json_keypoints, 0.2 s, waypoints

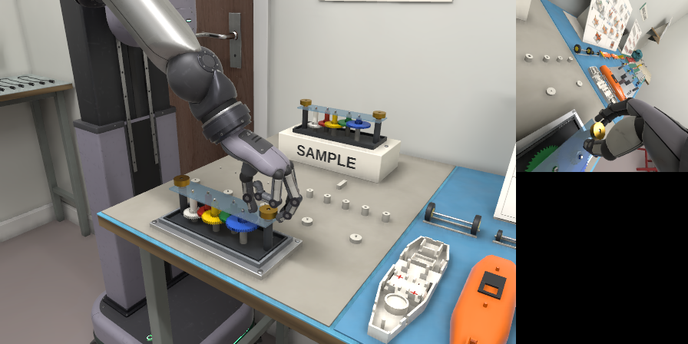R 539 -250 74, -1 0 -100, 97 22 -1, 30, tips 13 18 105, 20 60 105, 5 61 105, -8 34 56. Base. Camera 822 -649 342, -55 73 -40, 80 60 0
{"arm": {"points": [540.8, -250.3, 194.2, 515.0, -255.9, 74.5, 564.0, -244.6, 73.9], "thumb": [13.1, 17.6, 104.6], "index": [19.6, 60.3, 105.2], "middle": [5.3, 60.7, 104.8], "ring": [-8.4, 34.0, 55.5]}, "base": [0.0, 0.0, 0.000]}

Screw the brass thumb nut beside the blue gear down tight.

{"arm": {"points": [541.5, -252.0, 197.7, 521.0, -265.9, 77.7, 561.9, -237.5, 77.7], "thumb": [13.1, 18.1, 104.7], "index": [20.6, 59.6, 105.2], "middle": [5.2, 60.2, 104.7], "ring": [-8.6, 34.0, 54.7]}, "base": [0.1, -0.1, 0.000]}
